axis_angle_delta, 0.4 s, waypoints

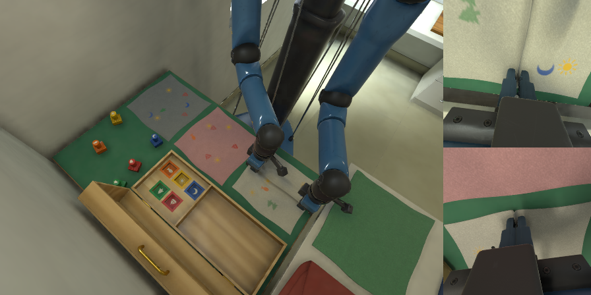R 393 146 14, 1 0 -100, -100 2 -1, 5. L 399 354 14, 0 0 -100, -100 2 0, 8. Base. Camera 757 223 804, -39 -25 -89, -63 78 6

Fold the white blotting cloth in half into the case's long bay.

right position: 0.1 0.0 -0.3; rotation: 0.07 0.96 0.28 0.1; gripper: 0.4
left position: 0.0 0.0 -0.4; rotation: -0.36 0.93 0.02 0.3; gripper: 0.5
base: 0.0 0.0 0.0
